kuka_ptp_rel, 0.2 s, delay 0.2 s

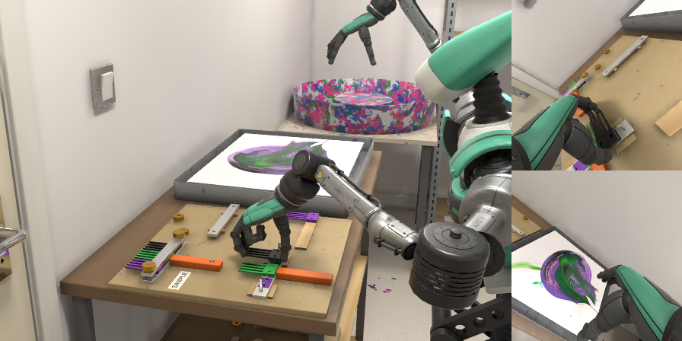R joints 159 81 -92 98 95 -105 18, 424 -420 333, 0 0 -100, 100 0 0, 96, tips 15 -12 123, 21 106 124, 4 106 125, -13 107 122, -28 104 102. L joints 86 75 -66 127 64 -72 46, 511 238 43, 0 0 -100, -99 12 0, 68, tips 15 -4 125, 24 -88 125, 6 -86 125, -10 -43 56, -22 -42 51. Torso joints 153. Base. Camera 243 1273 577, 25 -91 -32, -96 -26 0

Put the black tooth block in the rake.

L: PTP_REL {A1 -0.67, A2 -0.16, A3 -0.27, A4 -0.52, A5 -0.33, A6 0.62, A7 0.93}
L: GRIP(52.9)
